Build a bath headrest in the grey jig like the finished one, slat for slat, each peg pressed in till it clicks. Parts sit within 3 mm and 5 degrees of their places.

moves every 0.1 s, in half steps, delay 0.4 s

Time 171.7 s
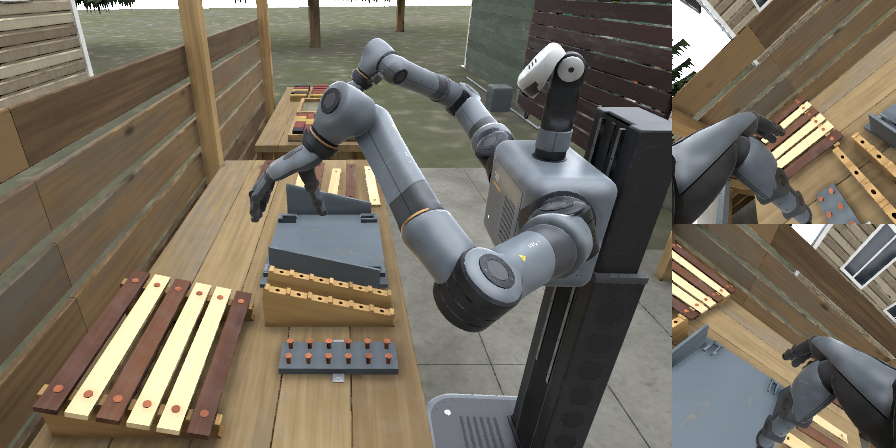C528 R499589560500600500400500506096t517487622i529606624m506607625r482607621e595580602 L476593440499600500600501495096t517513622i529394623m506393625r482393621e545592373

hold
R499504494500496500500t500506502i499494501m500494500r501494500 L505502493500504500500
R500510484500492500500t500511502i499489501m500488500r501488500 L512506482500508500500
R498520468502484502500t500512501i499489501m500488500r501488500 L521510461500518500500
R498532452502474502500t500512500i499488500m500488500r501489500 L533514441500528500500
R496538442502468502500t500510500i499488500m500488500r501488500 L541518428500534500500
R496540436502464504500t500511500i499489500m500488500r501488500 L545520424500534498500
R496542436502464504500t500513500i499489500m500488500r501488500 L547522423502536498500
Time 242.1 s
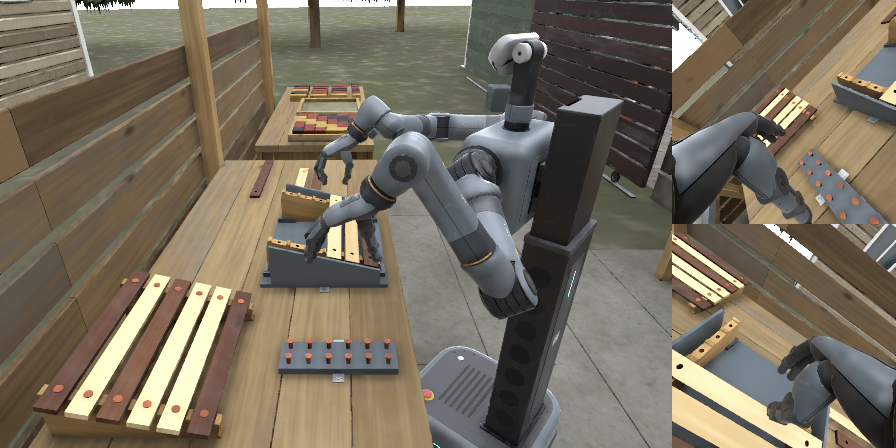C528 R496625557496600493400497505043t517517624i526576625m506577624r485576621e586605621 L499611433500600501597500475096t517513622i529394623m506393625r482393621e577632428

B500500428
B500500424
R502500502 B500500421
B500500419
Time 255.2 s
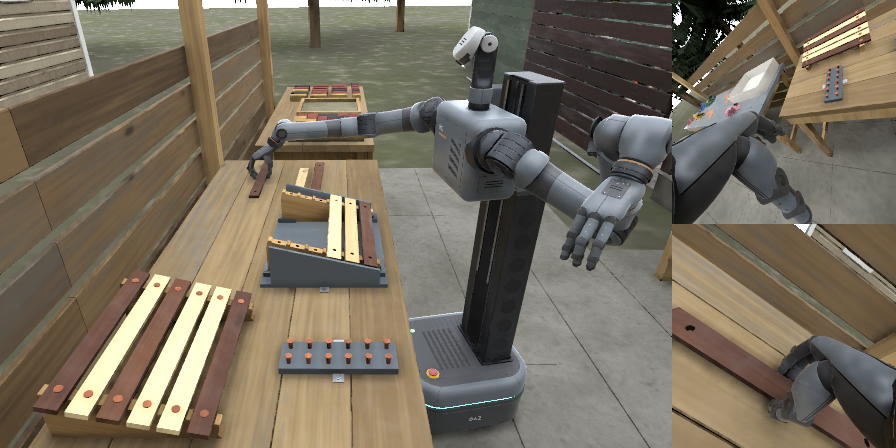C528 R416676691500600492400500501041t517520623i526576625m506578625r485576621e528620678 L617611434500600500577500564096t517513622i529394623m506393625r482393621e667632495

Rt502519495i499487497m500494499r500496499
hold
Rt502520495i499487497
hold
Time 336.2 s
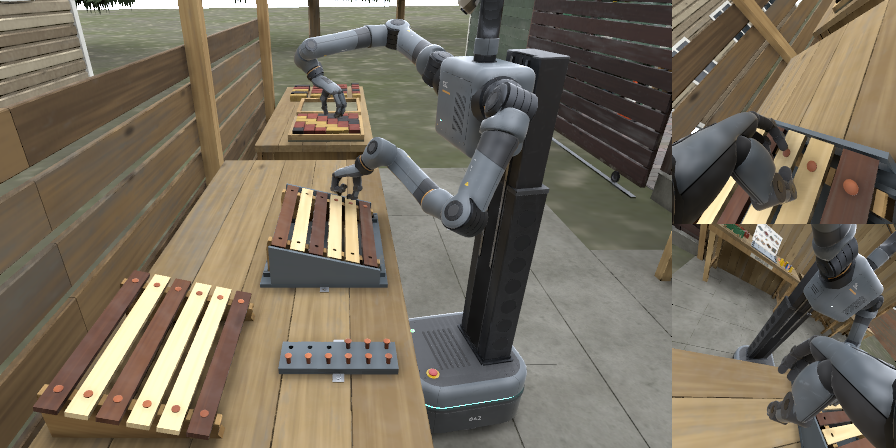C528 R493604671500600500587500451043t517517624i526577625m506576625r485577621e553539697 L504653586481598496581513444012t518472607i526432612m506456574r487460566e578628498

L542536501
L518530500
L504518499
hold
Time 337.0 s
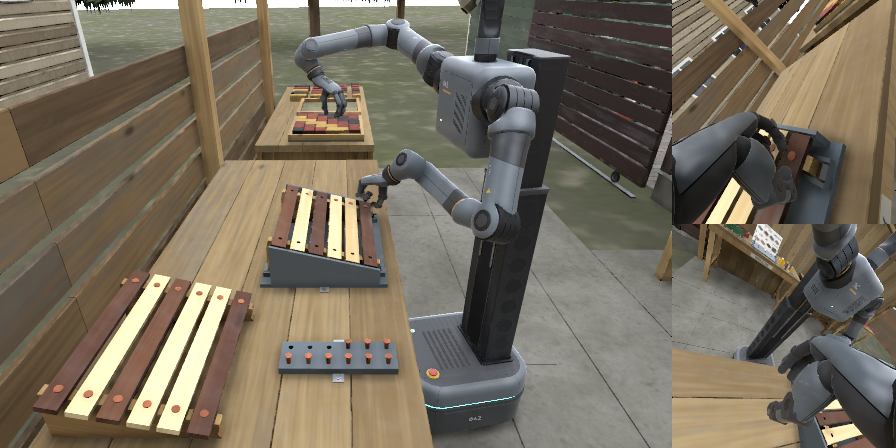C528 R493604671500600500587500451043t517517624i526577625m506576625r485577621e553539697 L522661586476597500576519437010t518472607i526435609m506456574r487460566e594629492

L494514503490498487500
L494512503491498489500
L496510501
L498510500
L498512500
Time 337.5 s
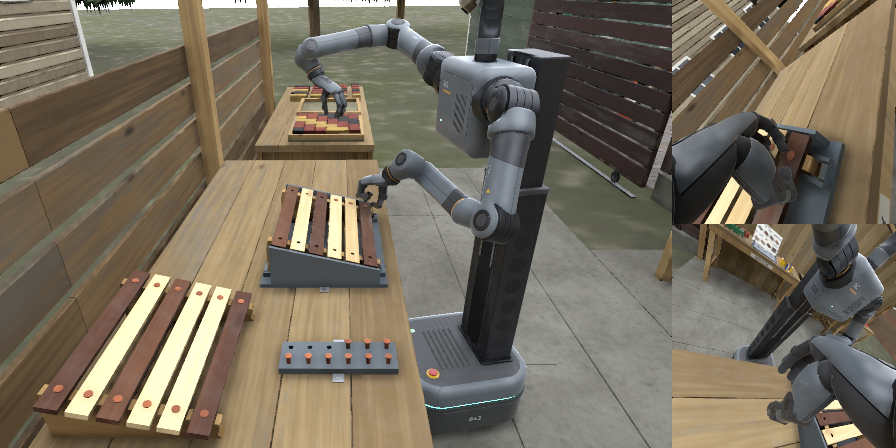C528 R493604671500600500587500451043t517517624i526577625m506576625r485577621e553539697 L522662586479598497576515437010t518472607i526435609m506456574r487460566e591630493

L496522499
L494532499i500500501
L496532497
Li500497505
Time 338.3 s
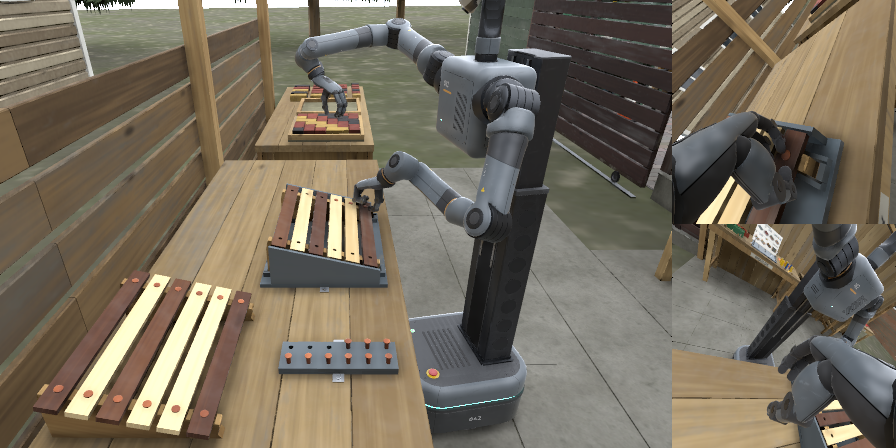C528 R493604671500600500587500451043t517517624i526577625m506576625r485577621e553539697 L520665587481598496577512437008t518472607i525439604m506456574r487460566e590630495

L508492487i501491509
L506466467498496498500
L499442444498494498500e503476457
L494432424500492498500i500502498e507464447
L492436410502488498500i500505496e519460441
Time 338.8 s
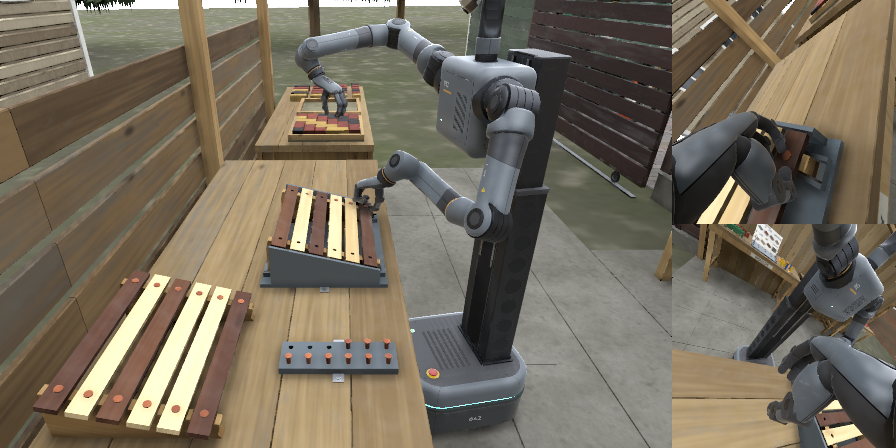C528 R493604671500600500587500451043t517517624i526577625m506576625r485577621e553540697 L521664586481598496577512437009t517472608i525436609m506456574r487460566e591630494

L492456404502482498500i500505496
L489472399502476498500
L486486395502472498500t501500500i500501499
L488496393502470498500
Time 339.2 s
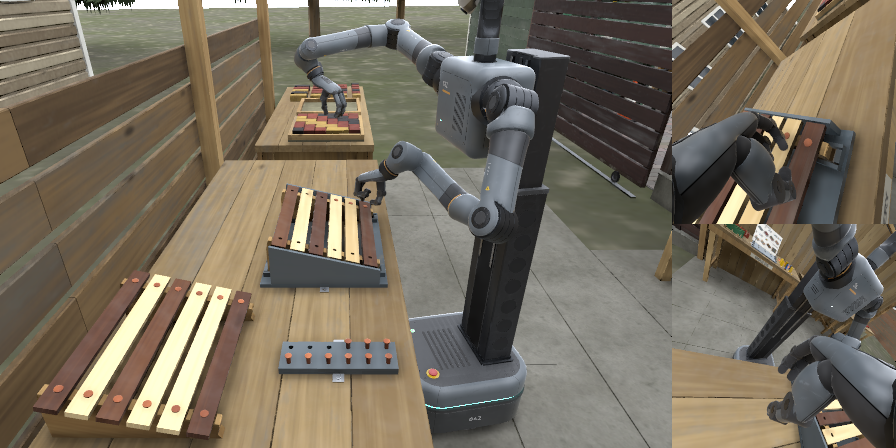C528 R493604671500600500587500451043t517517624i526577625m506576625r485577621e553539697 L520652573483598495580511441012t517472608i526431613m506456574r487460566e593623483

L488500391504468498500
L488500391504468498500
L488500393502468498500e545458472
L488500393502468498500
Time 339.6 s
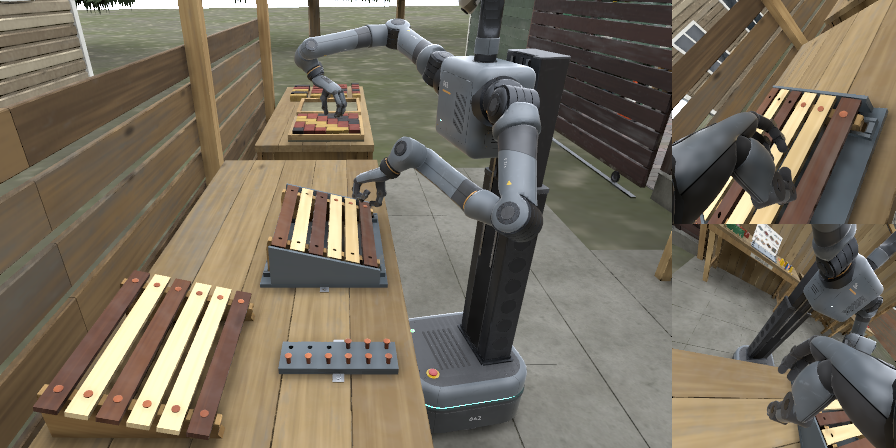C528 R493604671500600500587500451043t517517624i526577625m506576625r485577621e553540697 L518646550486599494590510457010t517472608i526435609m506456574r487460566e605615473

L488500391502468498500
L488500391504468498500
L488500391504468498500
L488500391502468498500
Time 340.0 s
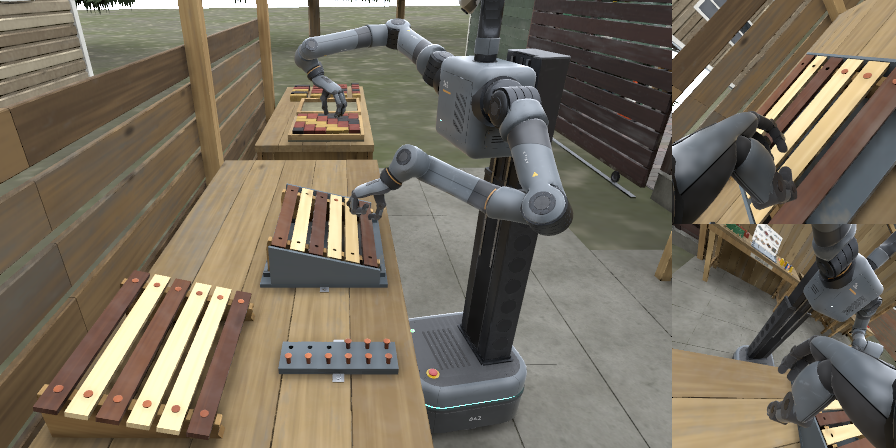C528 R493604671500600500587500451043t517517624i526577625m506576625r485577621e553540697 L515646526489599494598509481010t518472608i526435609m506456574r487460566e615606467

L488500393502468498500
L488500393504468498500
L488500395504468498500e501484494
L488500393501468496500e495490495
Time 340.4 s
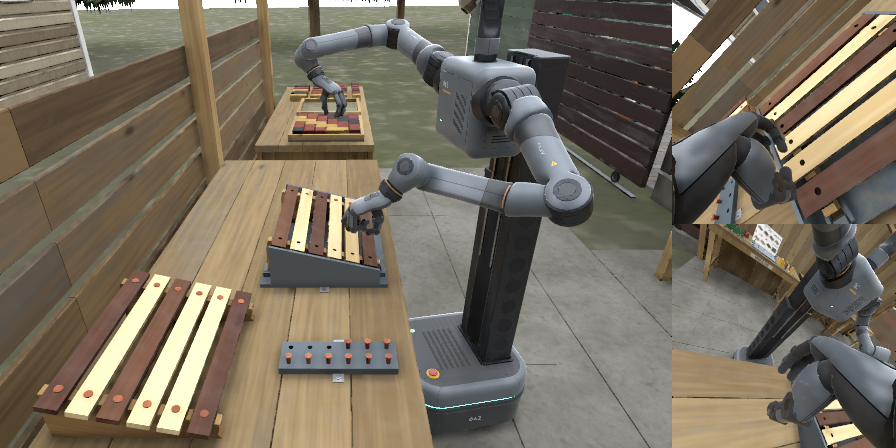C528 R493604671500600500587500451043t517517624i526577625m506576625r485577621e553540697 L512646502493600495600508505010t518472608i526435609m506456574r487460566e622600465

L486500393501468496500e491496495
L486502391504468498500e487498496
L488506393502470498500
L488516395502474498500
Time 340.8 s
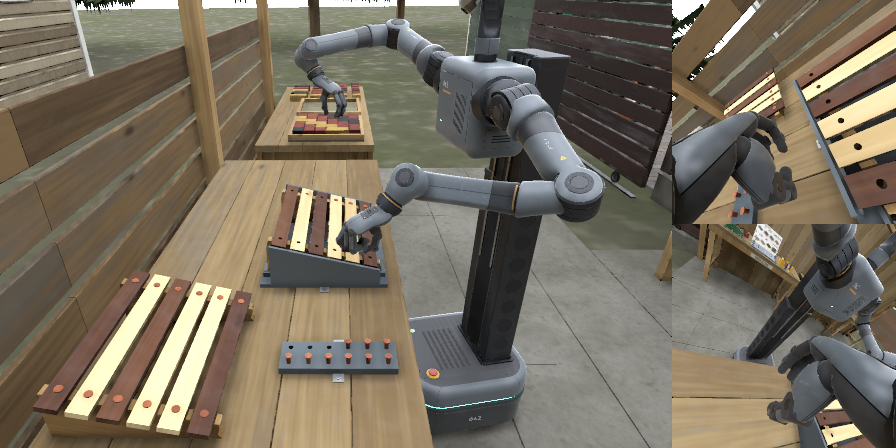C528 R493604671500600500587500451043t517517624i526577625m506576625r485577621e553539697 L510646479496600497596505529010t518472608i526435609m506456574r487460566e623597464

L489530399502480500500
L490546405500486500500
L492560420500490500500
L494568436500494500500
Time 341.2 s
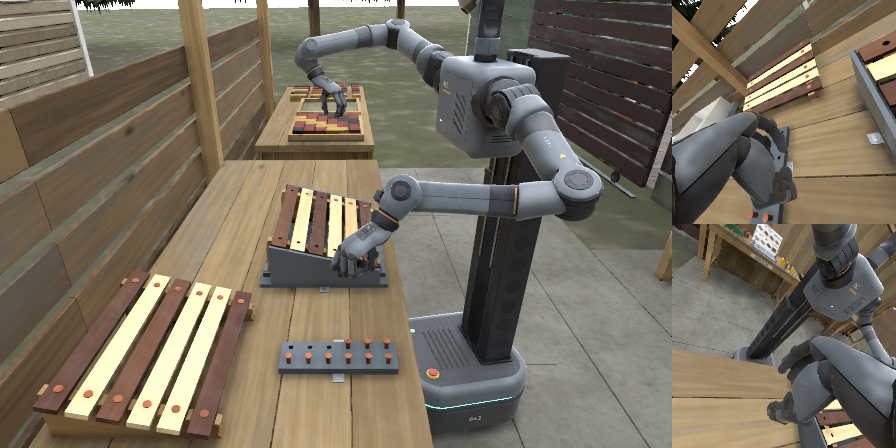C528 R493604671500600500587500451043t517517624i526577625m506576625r485577621e553540697 L507647455499600499587502550010t518472608i526435609m506456574r487460566e619597463

L495562462
L498546488498500500500
L500524500
L500506502
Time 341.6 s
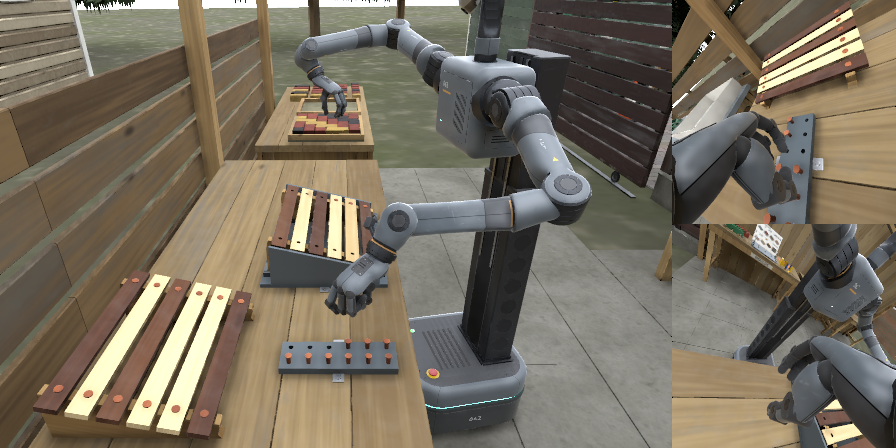C528 R493604671500600500587500451043t517517624i526577625m506576625r485577621e553540697 L505658435499600501581500559010t518472608i526435609m506456574r487460566e614602464

hold
hold
hold
L497512504
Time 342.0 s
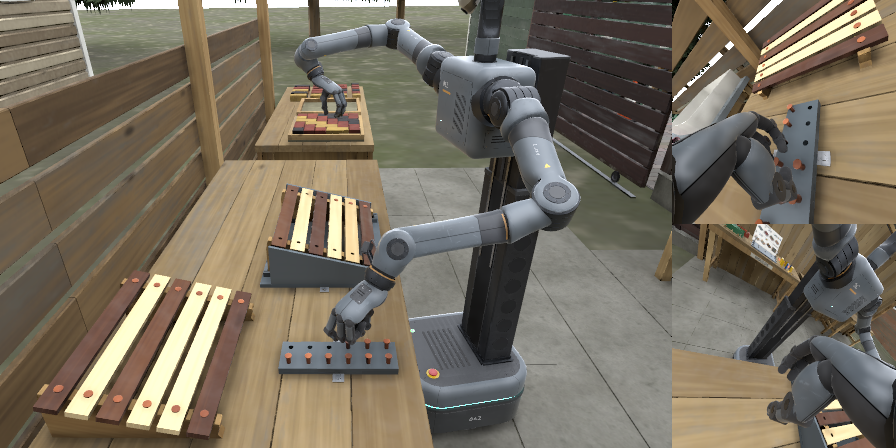C528 R493604671500600500587500451043t517517624i526577625m506576625r485577621e553540697 L504666432500600500581500559010t518472608i526435609m506456574r487460566e612604465

L495522509
L497526506
L498526502
L500516500
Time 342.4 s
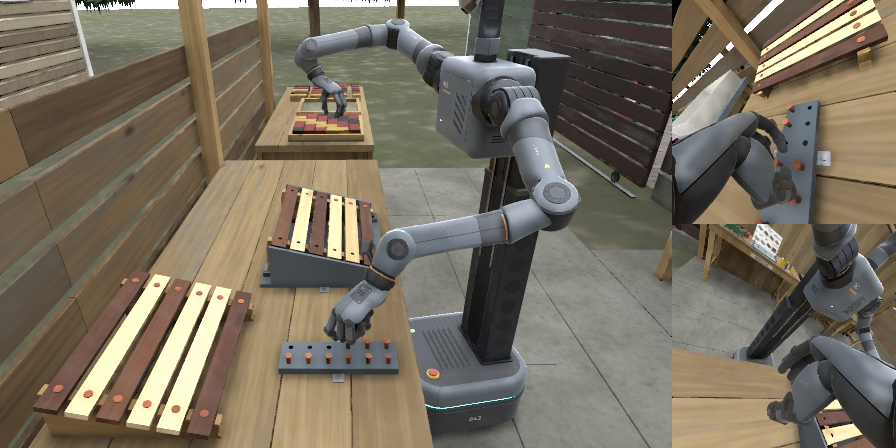C528 R493604671500600500587500451043t517517624i526577625m506576625r485577621e553540697 L504667433500600500581500559010t518472608i526435609m506456574r487460566e612605466

hold
hold
Lt500496500i500506500
hold
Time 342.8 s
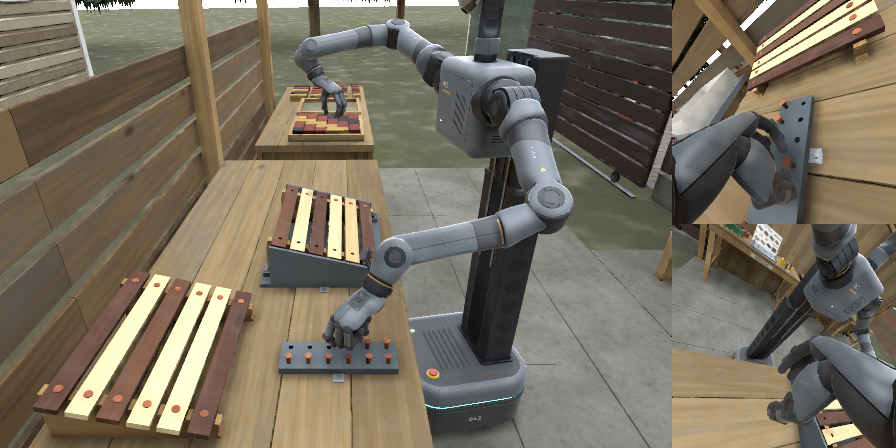C528 R493604671500600500587500451043t517517624i526577625m506576625r485577621e553540697 L504672433500600500581500559010t518472608i526435609m506456574r487460566e611608467

Li500506500
Lt500498499i500506499
Li500506499
Lt500502499i500501499
Lt500499499i500501499m500500499r500500499
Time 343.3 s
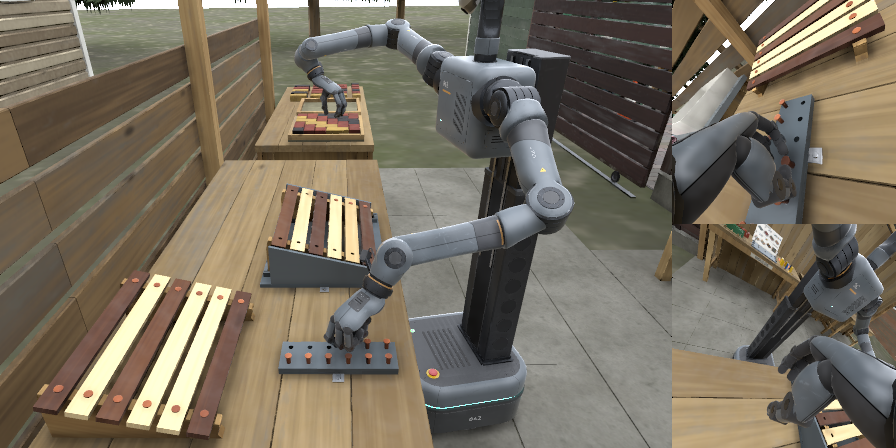C528 R493604671500600500587500451043t517517624i526577625m506576625r485577621e553540697 L504672433500600500581500559004t518469608i525441609m506456574r487460566e611608467

Lt501498498i500501498m500500497r500500497
Lt500496499i499504499
Lm500500497r500500497
Lt500495499i499505498m500500497r500500497
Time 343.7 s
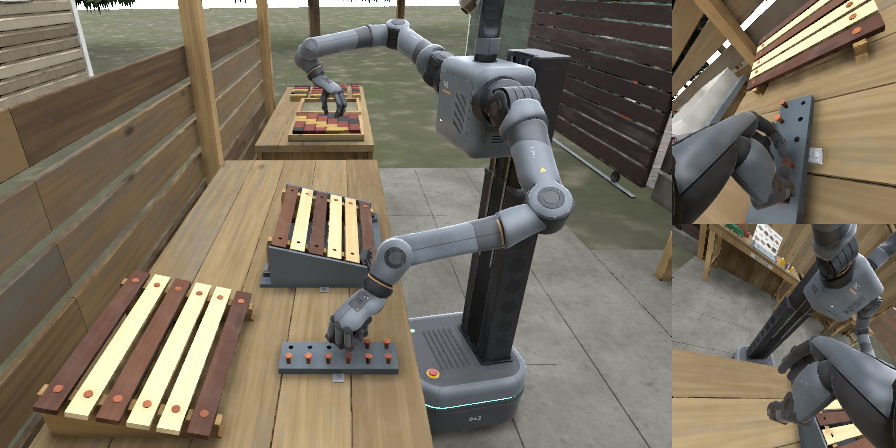C528 R493604671500600500587500451043t517517624i526577625m506576625r485577621e553540697 L504672433500600500581500559003t517470607i525444608m506456574r487460566e611608467

Lt501494498i499506498m500500497
Lt501495499i499504499m500500497r500500497
L500492502r500499498
L500476502e505484491
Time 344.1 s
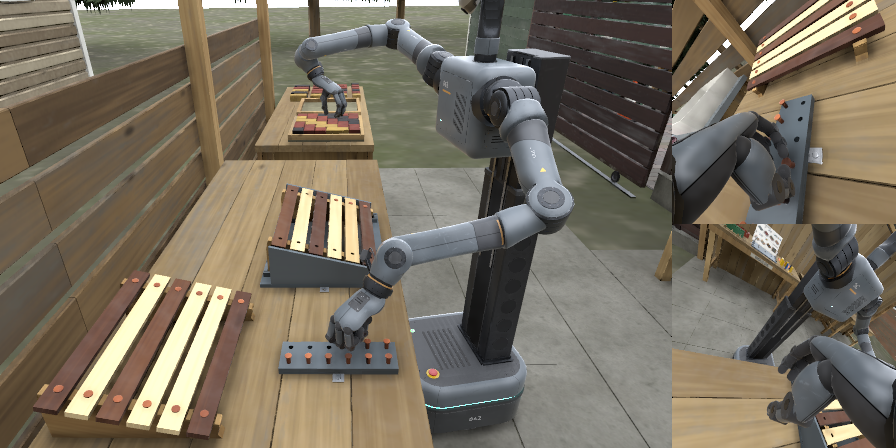C528 R493604671500600500587500451043t517517624i526577625m506576625r485577621e553540697 L504672433499600500581500559002t517469608i525445608m506456570r487460562e611608467

L498456518e511478489
L496442547498504500500
L493440573498508500500
L490446590498510502500
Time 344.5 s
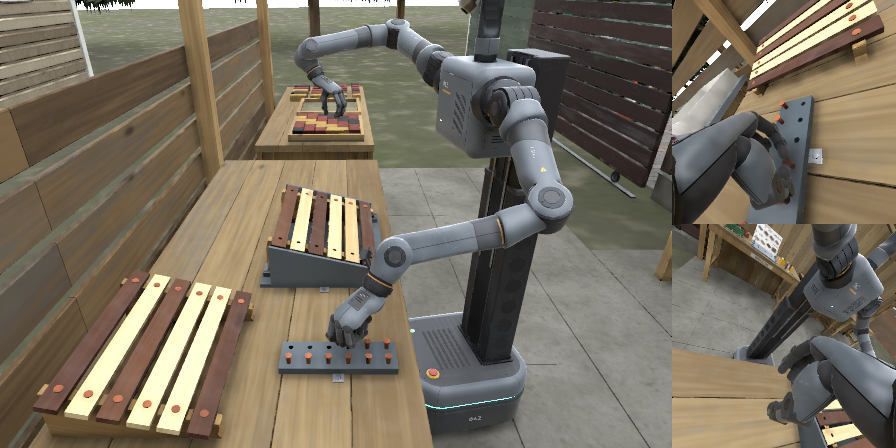C528 R493604671500600500587500451043t517517624i526577625m506576625r485577621e553539697 L503670434499600500581500559001t516469608i525446609m506456568r487459559e611606466

L489450598500512502500
L489452598500512502500
L489454598498514502500
L487456603498516502500e484500498
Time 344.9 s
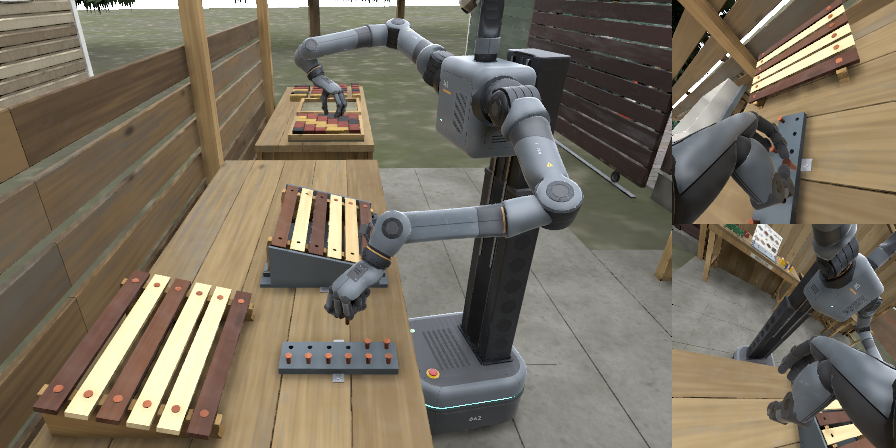C528 R493604671500600500587500451043t517517624i526577625m506576625r485577621e553539697 L502657448498600499583502555001t516469608i525446609m506456567r487459559e614604465

L487462604498518502500e480502499
L487470604498522502500e478506501
L487478604499528504500
L487486604499534506500
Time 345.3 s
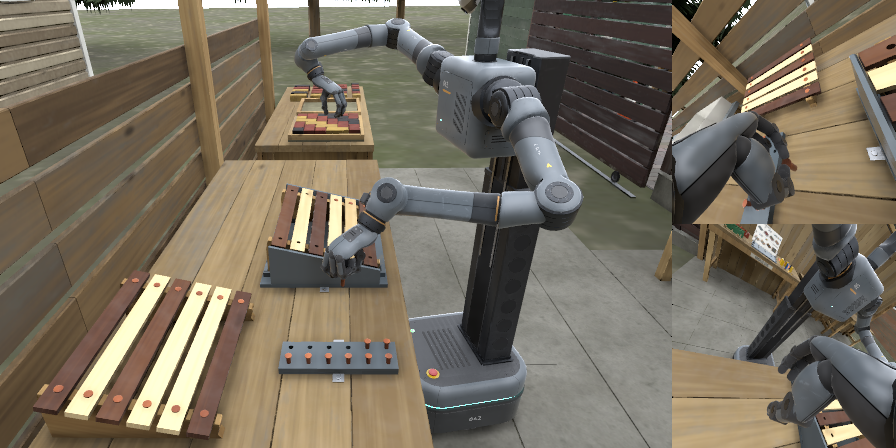C528 R493604671500600500587500451043t517517624i526577625m506576625r485577621e553539697 L500647470496600498589505546001t516469608i525446609m506456567r487459559e613604465

L489494604497536506500
L491498602497536506500
L491500598497536506500
L488500596497538506500t503495497r500500501
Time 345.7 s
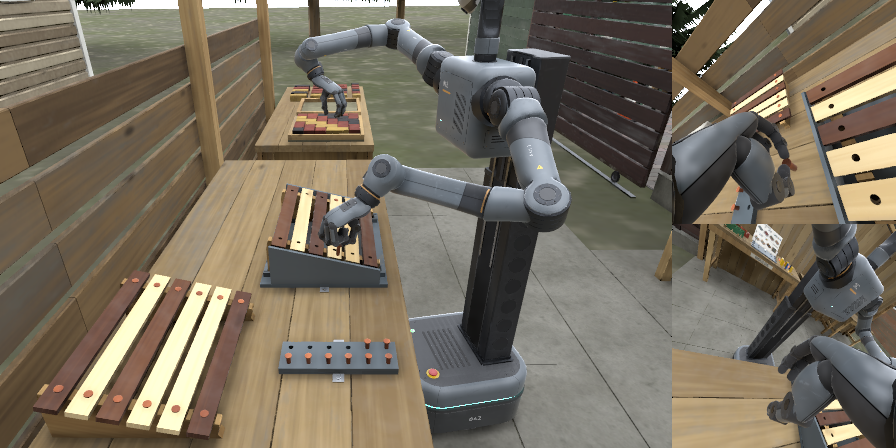C528 R493604671500600500587500451043t517517624i526577625m506576625r485577621e553539697 L497642493492600496596508527001t516469608i525446609m506456567r487459559e608606466

L489500598497538506500
L489500600497536506500e459512513
L489500602497536506500e454512518
L490498606497534506500e449518525
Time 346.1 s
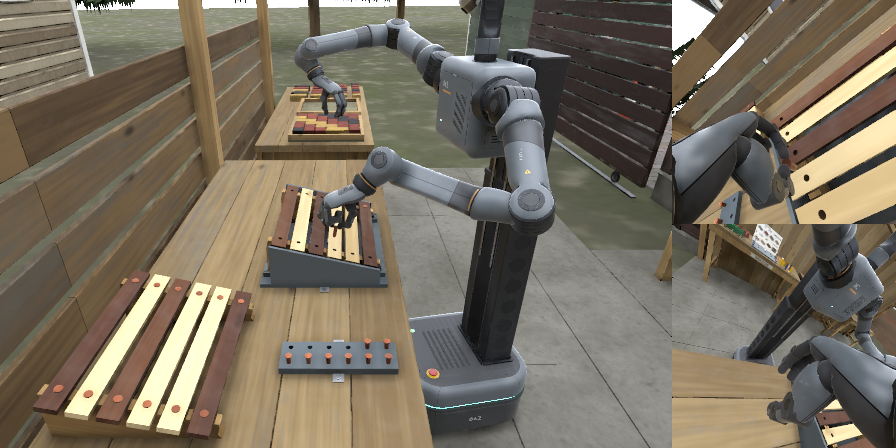C528 R493604671500600500587500451043t517517624i526577625m506576625r485577621e553539697 L494642515487599496599513499001t517469608i525445609m506456567r487459559e601610469

L488498608499528506500e444522534
L488496608499524504500
L488494608499520504500
L488494610499516504500
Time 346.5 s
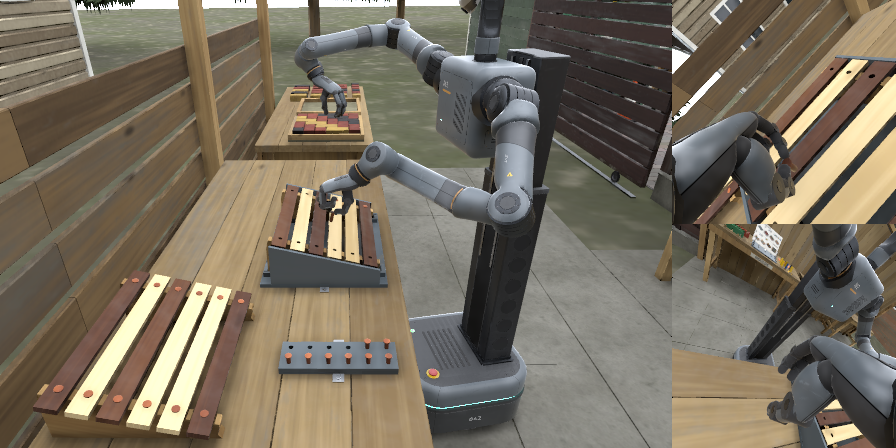C528 R493604671500600500587500451043t517517624i526577625m506576625r485577621e553539697 L492642538481598497594518472002t517469608i525445610m506456567r487459560e591613473

L488494608500514502500
L488494608500514502500
L489498600498512502500
L487506588498510502500
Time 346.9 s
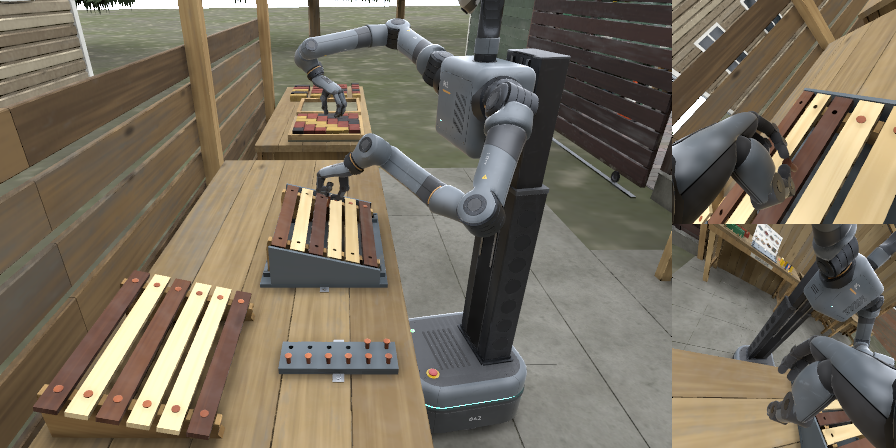C528 R493604671500600500587500451043t517517624i526577625m506576625r485577621e553539697 L489641562477597498588520458002t517469608i525445610m506456567r487459560e577618484

L488516564500508502500
L490528532e490502517
L493526509
L496512499
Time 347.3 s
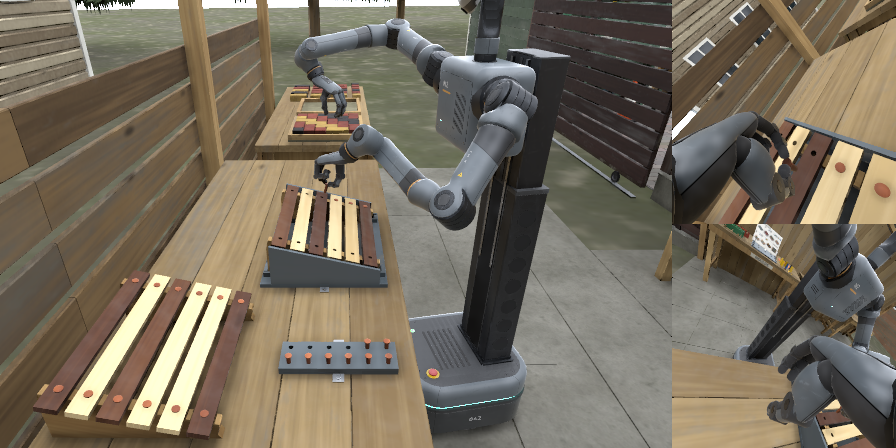C528 R493604671500600500587500451043t517517624i526577625m506576625r485577621e553539697 L486641584476597499584520450002t517469608i525445610m506456567r487459560e566621499

L500504498
hold
hold
hold
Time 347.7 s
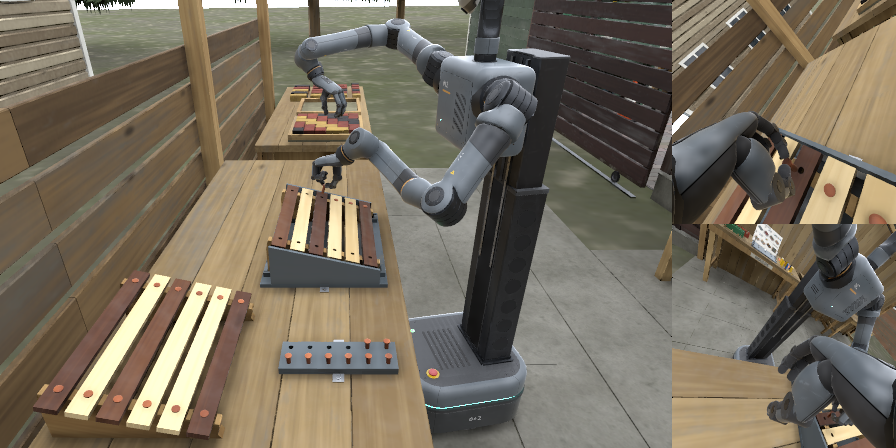C528 R493604671500600500587500451043t517517624i526577625m506576625r485577621e553539697 L485645589476597500583521448002t517469608i525445610m506456567r487459560e564621501

hold
L502506502
L501514506
L497516504
L490516499
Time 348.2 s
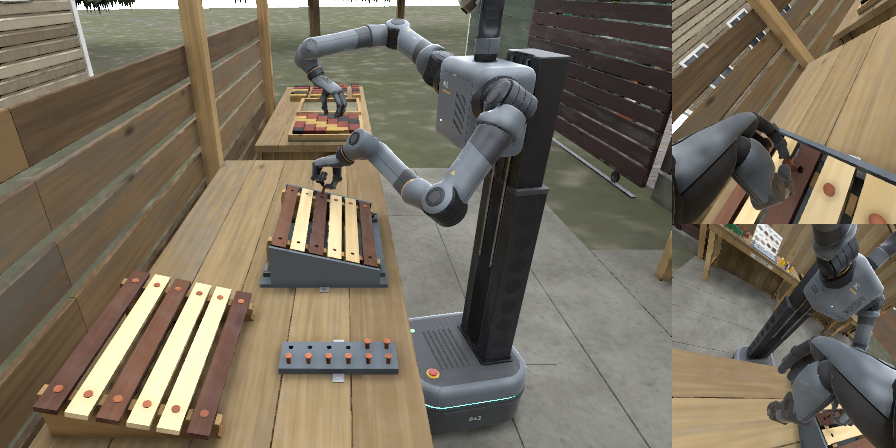C528 R493604671500600500587500451043t517517624i526577625m506576625r485577621e553539697 L485646589476597500583521448002t517469608i525445610m506456567r487459560e564621501

L492516499
L496518499
L496522499t501495499i500504497
L494524499
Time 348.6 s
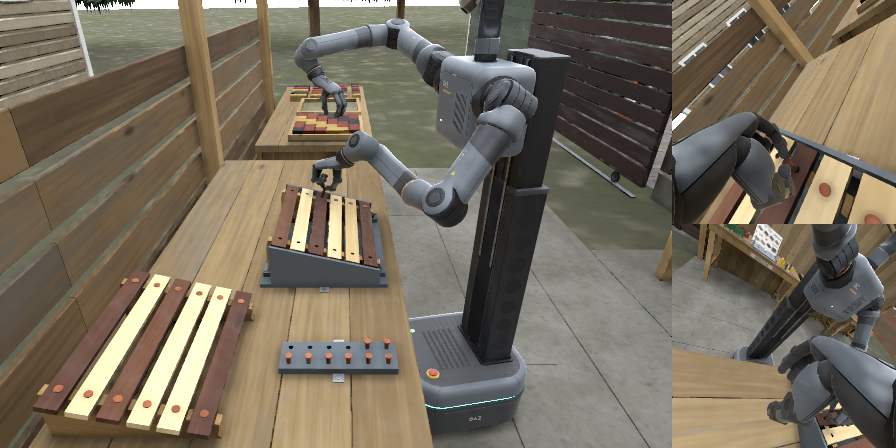C528 R493604671500600500587500451043t517517624i526577625m506576625r485577621e553539697 L484648589476597500583521448002t517469608i525445610m506456567r487459560e565622502

L494528497
L492528499
L494526499
hold
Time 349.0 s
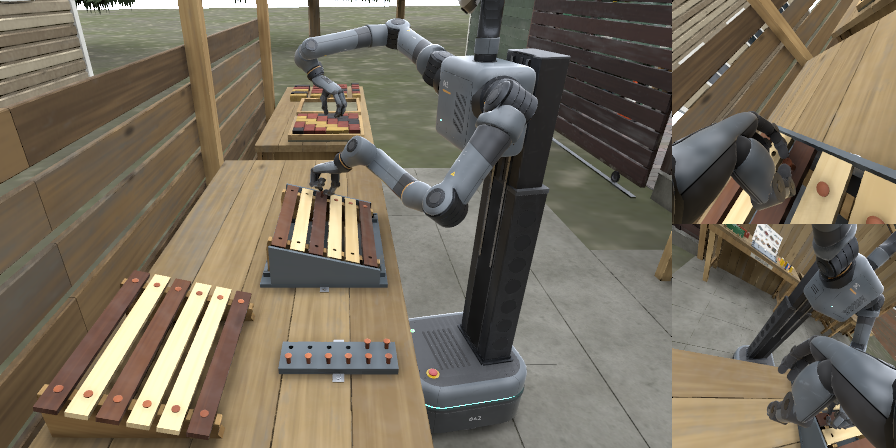C528 R493604671500600500587500451043t517517624i526577625m506576625r485577621e553539697 L483652589476597500583521448002t517469608i525445609m506456567r487459560e565623503

L496514499
hold
L498510498t502497499i500504498
L500504498t501499500i500501500
